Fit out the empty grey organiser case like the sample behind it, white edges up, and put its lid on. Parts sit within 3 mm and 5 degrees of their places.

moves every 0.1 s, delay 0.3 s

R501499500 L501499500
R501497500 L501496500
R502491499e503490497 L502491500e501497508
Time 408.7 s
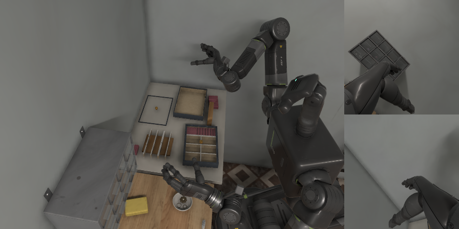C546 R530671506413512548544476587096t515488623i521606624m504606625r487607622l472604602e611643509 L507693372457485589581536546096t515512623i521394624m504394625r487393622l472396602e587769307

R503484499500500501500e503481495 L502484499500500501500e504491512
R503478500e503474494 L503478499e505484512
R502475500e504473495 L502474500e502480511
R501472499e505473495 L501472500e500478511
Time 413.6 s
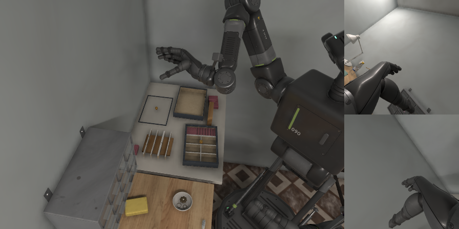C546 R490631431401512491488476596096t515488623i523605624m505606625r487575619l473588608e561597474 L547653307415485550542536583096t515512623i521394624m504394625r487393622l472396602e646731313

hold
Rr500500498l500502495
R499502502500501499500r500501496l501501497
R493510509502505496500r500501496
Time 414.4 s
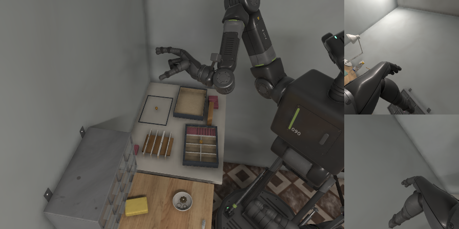C546 R488634434401516496492474596096t515488623i523606624m506606625r490540567l479539560e558598473 L547653307415485550542536583096t515512623i521394624m504394625r487393622l472396602e646731313

R491555577514533482500e471516484
R502547578515533484500e472518486
R510535573515530486500e475518488
R514522561513525489500e481515490
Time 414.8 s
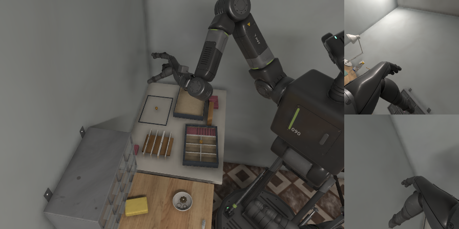C546 R480658461415537537522460589096t515488623i523606624m506606625r490540566l479539560e547603467 L547653307415485550542536583096t515512623i521394624m504394625r487393622l472396602e646731313

R514512544510519493500e486512492
R510505525506511496500e491508495
R505500509503504499500
R502498501501501500500
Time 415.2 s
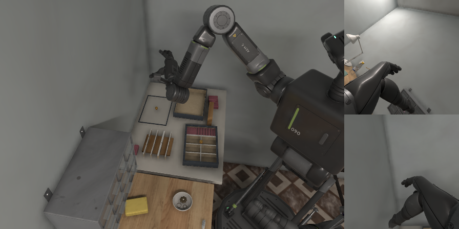C546 R484672491445538574544438565096t515488623i523606624m506606625r490540566l479539560e538610463 L547653307415485550542536583096t515512623i521394624m504394625r487393622l472396602e646731313

hold
R501499499
hold
hold
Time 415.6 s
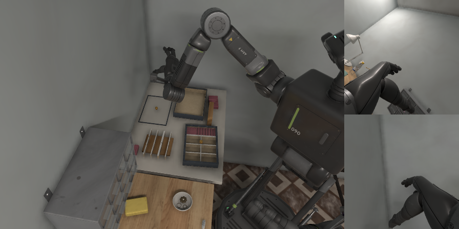C546 R486673496450536579546434559096t515488623i523606624m506606625r490540566l479539560e537611462 L547653307415485550542536583096t515512623i521394624m504394625r487393622l472396602e646731313

R502498499
R503497498
hold
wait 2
R509506504497500498500
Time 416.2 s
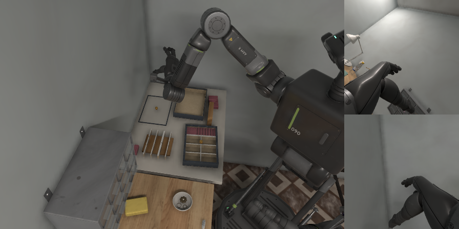C546 R486672496451536579546434559096t515488623i523606624m506606625r490540566l479539560e537610462 L547653307415485550542536583096t515512623i521394624m504394625r487393622l472396602e646731313

R519514510494500496500
R529522515491499493500
R535527519488498491500
R538530520487499490500
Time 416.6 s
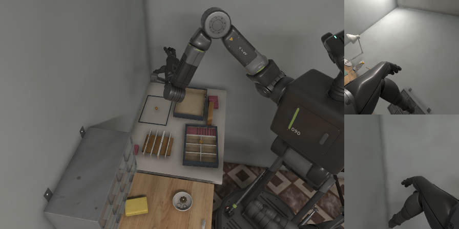C546 R489675497451540578545435561096t515488623i523606624m506606625r490540566l479539560e539610465 L547653307415485550542536583096t515512623i521394624m504394625r487393622l472396602e646731313

R538530520487499490500
R539531520487499490500e519502533
R538530520488499490500e521504536
R538531520487499490500
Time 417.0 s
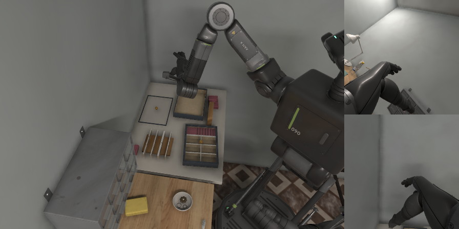C546 R503687505456558568535441573096t515488623i523606624m506606625r490540566l479539560e545609477 L547653307415485550542536583096t515512623i521394624m504394625r487393622l472396602e646731313

R538531520487499490500
R538531520488499490500
R538531520488499490500
R537531520487499490500
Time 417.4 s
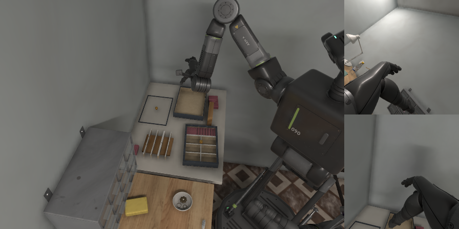C546 R519702513464576555526452584096t515488623i523606624m506606625r490540566l479539560e554610489 L547653307415485550542536583096t515512623i521394624m504394625r487393622l472396602e646731313

R537531521487499489500
R537531521487499489500
R537531520488499490500
R537532520487499490500
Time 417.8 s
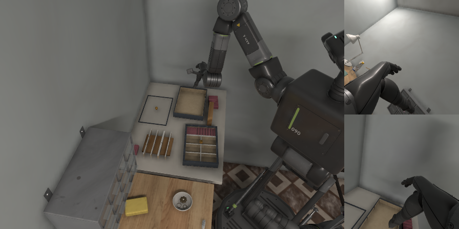C546 R536717522475589538518465592096t515488623i523606624m506606625r490540566l479539560e559610494 L547653307415485550542536583096t515512623i521394624m504394625r487393622l472396602e646731313

R536532520487499490500
R532532518489499490500
R527534515490499491500
R518536510491499492500
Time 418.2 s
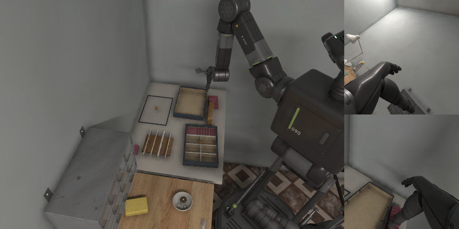C546 R552731530488597520512482598096t515488623i523606624m506606625r490540566l479539560e560614499 L547653307415485550542536583096t515512623i521394624m504394625r487393622l472396602e646731313

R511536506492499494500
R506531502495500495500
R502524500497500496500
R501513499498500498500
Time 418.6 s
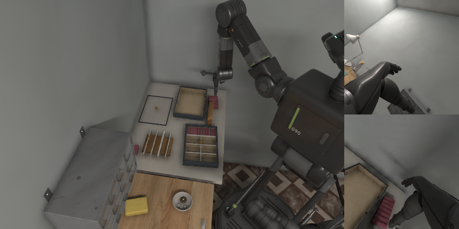C546 R562747536500600504508496600096t515488623i523606624m506606625r490540566l479539560e557625506 L547653307415485550542536583096t515512623i521394624m504394625r487393622l472396602e646731313

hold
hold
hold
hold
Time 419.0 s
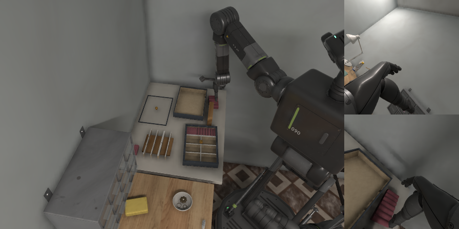C546 R563756536505600499508500600096t515488623i523606624m506606625r490540566l479539560e555631508 L547653307415485550542536583096t515512623i521394624m504394625r487393622l472396602e646731313

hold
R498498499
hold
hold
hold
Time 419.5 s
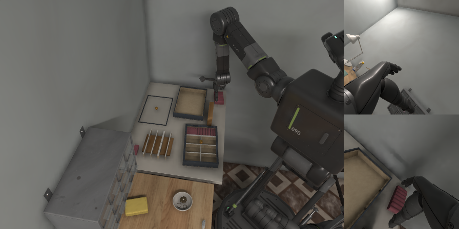C546 R563756536505600499508500600096t515488623i523606624m506606625r490540566l479539560e555631508 L547653307415485550542536583096t515512623i521394624m504394625r487393622l472396602e646731313

R507503506500499499500
R514508512500498497500
R515513513500498497500
R512515509
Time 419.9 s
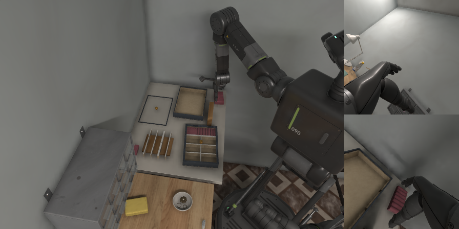C546 R564756537505600499508500600096t515488623i523606624m506606625r490540566l479539560e555632508 L547653307415485550542536583096t515512623i521394624m504394625r487393622l472396602e646731313

R507515504
R503514500
R502514499
R501513499t500503501i500494501m500497500
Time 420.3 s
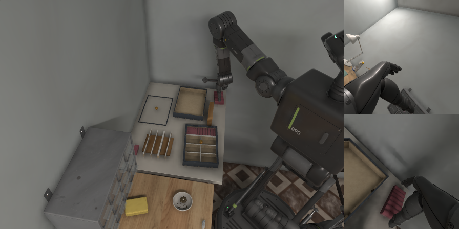C546 R569763541508600499506500600096t515488623i523606624m506606625r490540566l479539560e554639511 L547653307415485550542536583096t515512623i521394624m504394625r487393622l472396602e646731313

R500507499t500505501i500492501m500495500
R500501499t500501500i500496501m500495500
Rt500499500i501500501m500495500
Rm500495500
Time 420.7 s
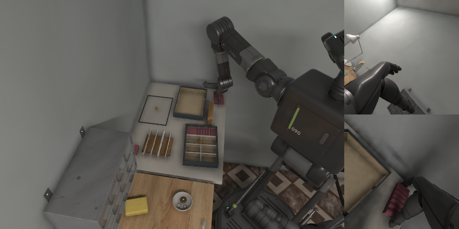C546 R570768542508600499506500600096t515488623i523602625m506603625r490540566l479539560e552645512 L547653307415485550542536583096t515512623i521394624m504394625r487393622l472396602e646731313

Rt500508502i500497500m500499500
Rt500517504i499493501m500498500r500500498l500500498
Rt500523504i499491501m500494500r500500497l501500497
R500497499t501523504i499490503m500490501r500500497
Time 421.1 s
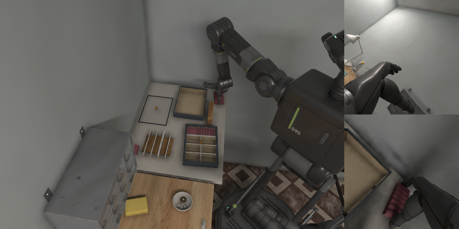C546 R570768542508600499506500600096t515487623i524602625m506600625r490540566l479539560e552645512 L547653307415485550542536583096t515512623i521394624m504394625r487393622l472396602e646731313

R500489499i500489502r500500497l501501497
R500479499501499499500t501520503r500500497
R497471499501496500500r500500497l500500498
R493470500501493500500r500500497l500500498
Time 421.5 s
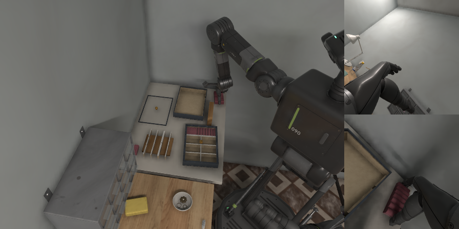C546 R570767541508600499506500600095t515491624i524602625m506601625r490540563l479540556e553643512 L547653307415485550542536583096t515512623i521394624m504394625r487393622l472396602e646731313

R489478500501489500500e513479498
R486488501501485501500r500501497l500501498e530486511
R485493502502484501500e550492522
R486495503502484501500e564498525
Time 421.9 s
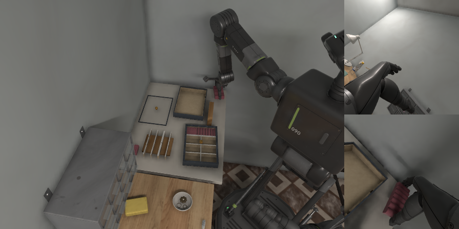C546 R567756542508600502496499600095t515491624i524601625m506601625r491540559l479540554e556632510 L547653307415485550542536583096t515512623i521394624m504394625r487393622l472396602e646731313

R486496502502484501500r499501499l500501499e574506525
R486497501502484501500e577516521
R484497500502482500500e585528517
R481497501501479500500r500501499l500500499e583538510
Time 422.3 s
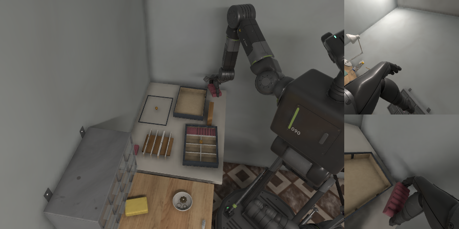C546 R561754544506600506473496596095t515491624i524601625m506601625r490541557l479541552e581631519 L547653307415485550542536583096t515512623i521394624m504394625r487393622l472396602e646731313

R478497502501476500500e568539503
R475497503501473500500e541529499
R473497503501471499500e514515500
R473498504500471499500e498503501
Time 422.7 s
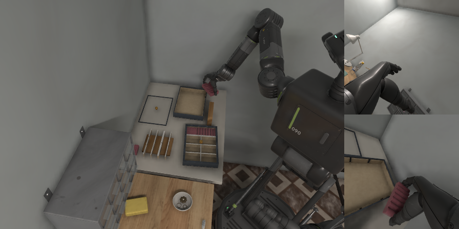C546 R554753545503600509446494584095t515491624i524601625m506601625r490542556l478542551e614645524 L548653307415485550542536583096t515512623i521394624m504394625r487393622l472396602e646731313

R473499504499471499500e485498503
R474499503499472498500e480496503
R477499504499475497500e478494503
R480501503499478498500
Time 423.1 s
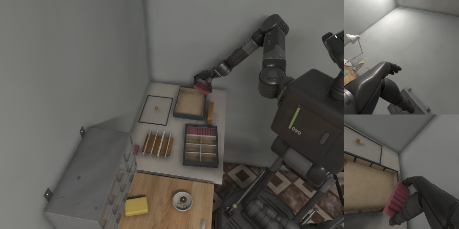C546 R542753547501600509416496554095t515491624i524601625m506601625r490542556l478542551e614648525 L547653307415485550542536583096t515512623i521394624m504394625r487393622l472396602e646731313

R484503502499483499500
R490509500499489499500
R495512500500494500500
R498507499
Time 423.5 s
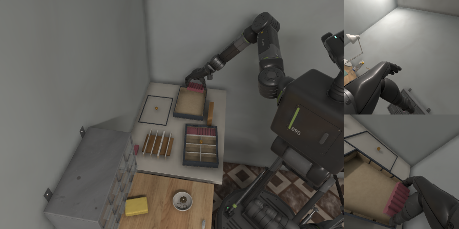C546 R533754549502600508403500524095t515491624i524601625m506601625r490542556l478542551e604646526 L547653307415485550542536583096t515512623i521394624m504394625r487393622l472396602e646731313

hold
hold
hold
hold
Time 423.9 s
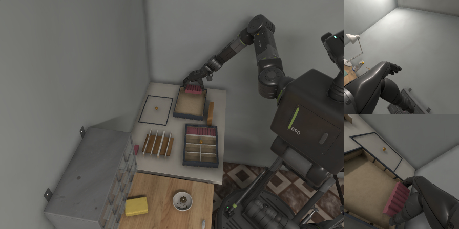C546 R532758549501600508402500519095t515491624i524601625m506601625r490542556l478542551e602649527 L547653307415485550542536583096t515512623i521394624m504394625r487393622l472396602e646731313

R499502497502501498500
R498506495504502497500e499505501
R498509495t501519503i499488503r500501500e501512502
R500511498501500499500e503513502
R500511500
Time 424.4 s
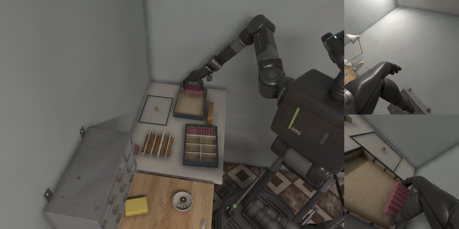C546 R532759549503599510402501520095t515491624i524601625m506601625r490542556l478542551e601650527 L547653307415485550542536583096t515512623i521394624m504394625r487393622l472396602e646731313

R500511500
R500510500
R501508501t500515503i499491502m500493501
Rt500505501i500497501m500498500
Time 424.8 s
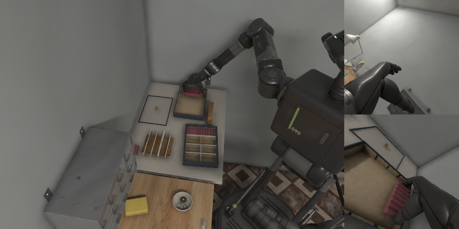C546 R532764549504599512402502520095t515491624i524601625m506600625r490543556l478542551e602656528 L547653307415485550542536583096t515512623i521394624m504394625r487393622l472396602e646731313

R500500499t500499500i500501500m500501500
R500499499t500499500i500501500
Rt500499500i500501500m500502500
Rt500499500i500501500m500503500
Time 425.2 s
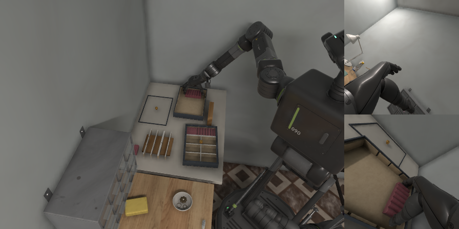C546 R532767549504599512402502520096t515490623i524602625m506601626r490543556l478542551e602658528 L547653307415485550542536583096t515512623i521394624m504394625r487393622l472396602e646731313

Rt500498499i500502499m500504500
R499497499499500497500
R499495499498501493500m500501500
R498494499498501490500
